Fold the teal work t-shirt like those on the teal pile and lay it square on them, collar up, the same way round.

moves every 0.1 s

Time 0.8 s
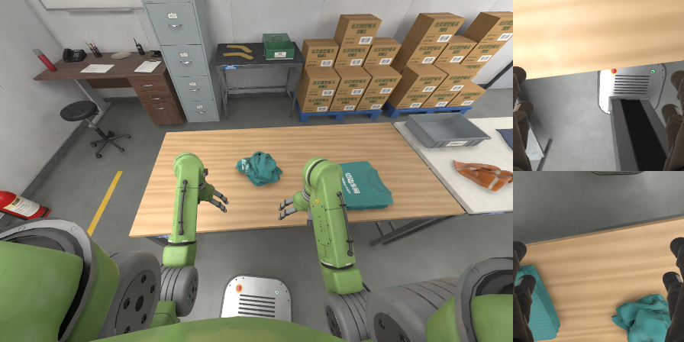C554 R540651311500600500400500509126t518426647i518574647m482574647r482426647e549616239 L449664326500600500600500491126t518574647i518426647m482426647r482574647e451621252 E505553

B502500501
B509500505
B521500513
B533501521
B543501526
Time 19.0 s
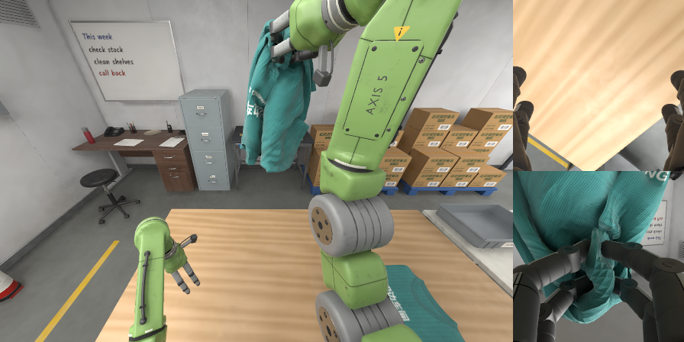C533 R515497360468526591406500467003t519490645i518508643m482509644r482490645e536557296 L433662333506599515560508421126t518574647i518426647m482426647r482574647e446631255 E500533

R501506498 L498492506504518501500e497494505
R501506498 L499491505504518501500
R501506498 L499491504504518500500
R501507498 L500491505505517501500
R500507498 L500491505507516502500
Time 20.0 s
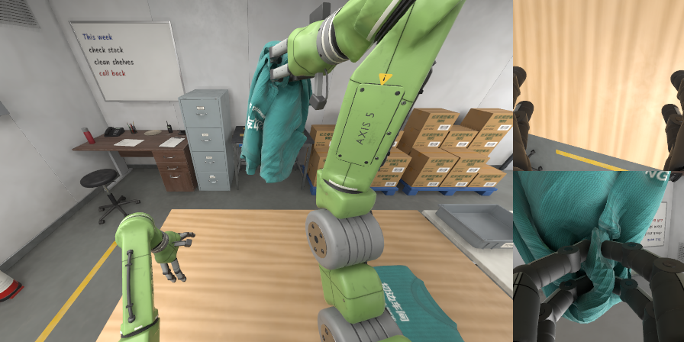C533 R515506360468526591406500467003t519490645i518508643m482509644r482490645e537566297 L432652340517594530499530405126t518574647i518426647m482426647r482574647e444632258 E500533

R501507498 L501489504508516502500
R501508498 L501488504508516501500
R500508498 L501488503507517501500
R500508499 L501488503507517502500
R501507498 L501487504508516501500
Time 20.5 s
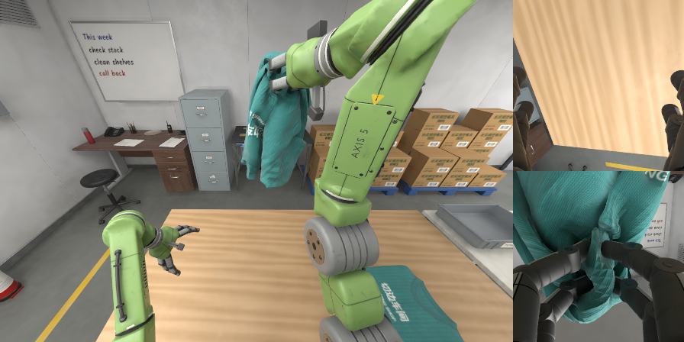C533 R515511360468526591406500467003t519490645i518508643m482509644r482490645e537571296 L433646343524590537469543415126t518574647i518426647m482426647r482574647e442632259 E500533

R501507498e501504499 L501487503508516501500e494502508
R501508498 L501487502508516501500
R501508498 L501487502508516501500
R501507498 L501486503508517502500e495492505
R501508498 L502487502508517502500
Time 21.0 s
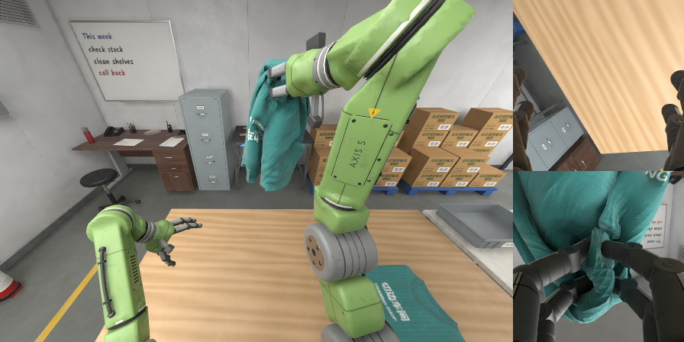C533 R515515360468526591406500467003t519490645i518508643m482509644r482490645e537575295 L433639345535585540444553437126t518574647i518426647m482426647r482574647e439630262 E500533

R501508498 L502487501508516501500
R501508498 L502487500508516501500e495492505
R501508499 L501486500508516501500
R501507499 L502488500508516502500
R501507498 L502488500509516502500
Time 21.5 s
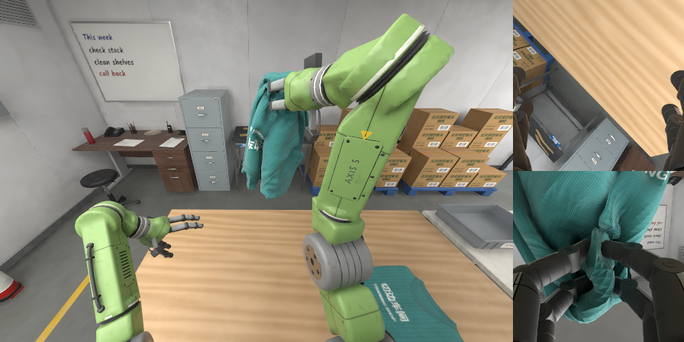C533 R515520360468526591406500467003t519490645i518508643m482509644r482490645e537581295 L435633346545579540427559466126t518574647i518426647m482426647r482574647e436627265 E500533

R501507498 L502486499511514503500
R501507498 L503486498512512504500
R501508498 L504487498513512505500
R501507498 L505487498513512505500
R501507499 L506486498513512504500
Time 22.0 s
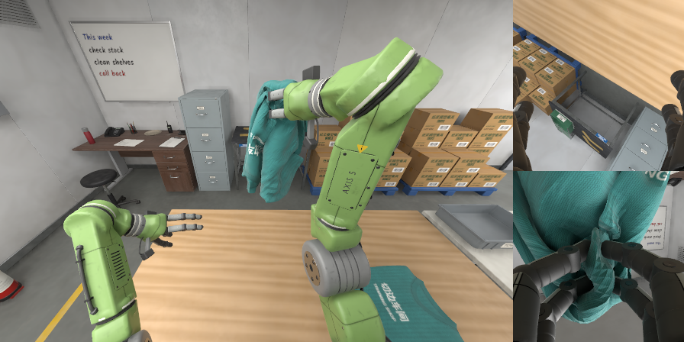C533 R515525360468526591406500467003t519490645i518508643m482509644r482490645e537585294 L436626346550573546418557499126t518574647i518426647m482426647r482574647e435628265 E500533

R501507499 L505486498513512504500
R501507498 L506487498513512504500
R500507498 L507487499513512504500
R501507498 L507486499513513505500
R501507498 L507486498513512505500
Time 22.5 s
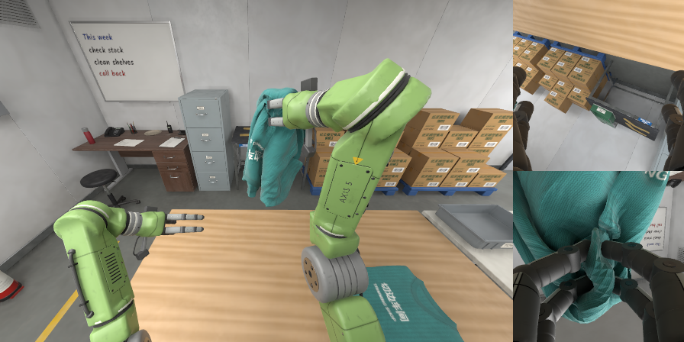C533 R515530360468526591406500466003t519490645i518508643m482509644r482490645e537589294 L439618346556566551417546532126t518574647i518426647m482426647r482574647e434629266 E500533

R501506498 L508486498512512504500
R501507498 L508486498513512504500
R501507498 L508486499513512504500
R501507499 L508486499513512504500
R501507499 L509486498513512505500
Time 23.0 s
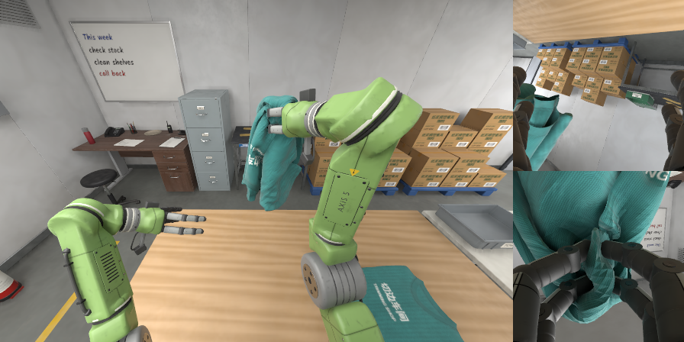C533 R515534360468526591406500467003t519490645i518508643m482509644r482490645e537593293 L444611346563558552425528559126t518574647i518426647m482426647r482574647e432630268 E500533

R501507498 L509485498513512505500
R501507498 L510485499513512504500
R501506498 L510486499513512504500
R501506499 L508488498511511504500
R501504499 L506490498508508503500
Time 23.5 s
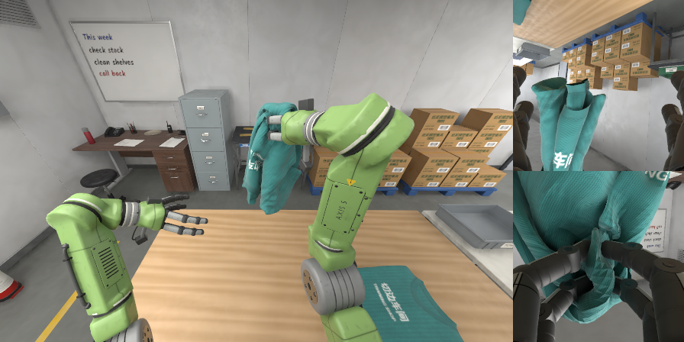C533 R515538360468526591406500466003t519490645i518508643m482509644r482490645e538597292 L448603346569551550439505579126t518574647i518426647m482426647r482574647e431629271 E500533

R501502498 L505493499505505502500
R501501498 L503495499503503501500
Le502497497
L501499498501500500500
hold
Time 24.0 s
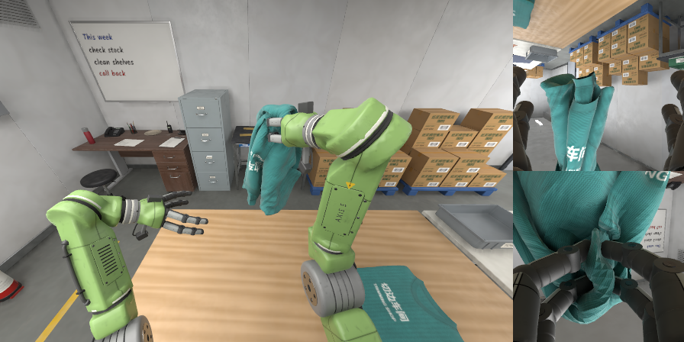C533 R515539360468526591406500467003t519490645i518508643m482509644r482490645e538598291 L450601346571550549443500582126t518574647i518426647m482426647r482574647e431628271 E500533

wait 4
L501499498
hold
hold
L501499498
hold
R501499499 L502499499
R501498500 L504499499501499499500
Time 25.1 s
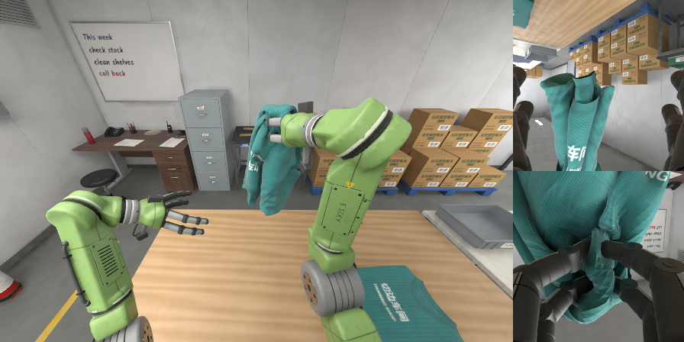C533 R515539361468526591406500467003t519490645i518508643m482509644r482490645e538598291 L450601346571550550443500582126t518574647i518426647m482426647r482574647e431629271 E500533

R501498503 L508498498503497497500t500498501i500504501m500504501r500496501
R501497505 L512498497504495496500t500493502i500511503m500511503r500489503
R501495508 L517498498505494495500t500497500i500503500m500503500r500497500
R502494511 L523498498507492493500t500491502i500512503m500512503r500488503
R502494512 L526498498508490492500t500502498i500497498m500497498r500503498
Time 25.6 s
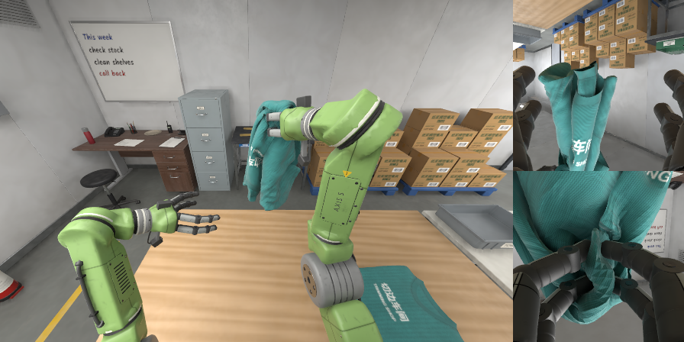C533 R515537366468526591406500466003t519490645i518508643m482509644r482490645e538596294 L459600346569537563433498574115t518566648i518436649m482436649r482564649e436636265 E500533

R502495512 L527497499508490492500t500499500i500502500m500502500r500498500
R501494512 L527497499508490491500t500491502i500514502m500514502r500486502
R501494511 L528498499509490491500t500497500i500501499m500501499r500499499
R500494510 L528499500509489492500t500498499i500499498m500499498r500501498
R500495510 L528499500509489492500t500500499i500498499m500498499r500502499
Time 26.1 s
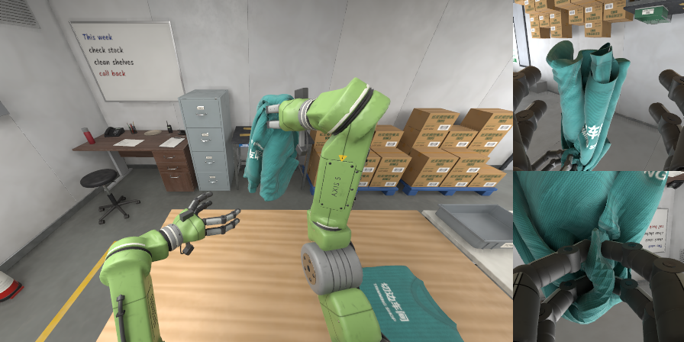C533 R515534373468526591406500466003t519490645i518508643m482509644r482490645e538593298 L473599347558516580419499559110t518564648i518438648m482438648r482562648e447646250 E500533

R501495510 L529499501510490493500t500489501i500515502m500515502r500485502
R501495509 L531499504510490494500t500498499i500501499m500501499r500499499
R500496509 L531499507510490495500t500498498i500499498m500499498r500501498
R500496509 L531499508511490495500t500500499i500497499m500497499r500503499
R500496508 L531499510511490495500t500489501i500513501m500513501r500487501
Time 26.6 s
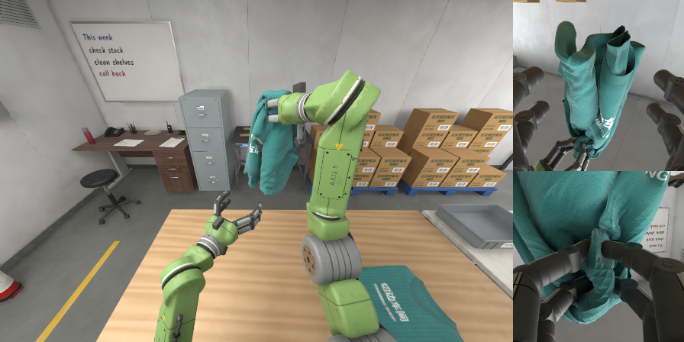C533 R515532379468526591406500466003t519490645i518508643m482509644r482490645e538590301 L490598351543495590410499543099t518557647i518443648m482443648r482558648e450651237 E500533

R501496508 L531499511510490495500t500498500i500502499m500502499r500498499
R501496506 L528499509509491496500t500499500i500500499m500500499r500499499
R500497504 L523499507508493497500t500496499i500502499m500502499r500498499
R500498502 L517499505506495498500t500501499i500499499m500499499r500501499
L510499503504497498500t500499500i500505500m500505500r500496500
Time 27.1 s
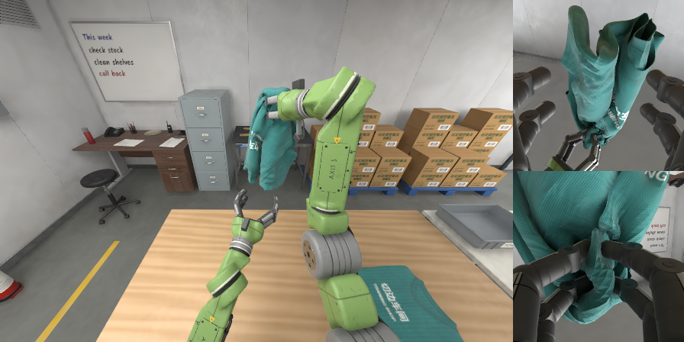C533 R515531383468526591406500467003t519490645i518508643m482509644r482490645e539588303 L502598356530480593405500531088t518552647i518448647m482448647r482552647e451652241 E500533

R500498498 L504499501t500503500i500497500m500497500r500503500
L501499499
hold
hold
hold
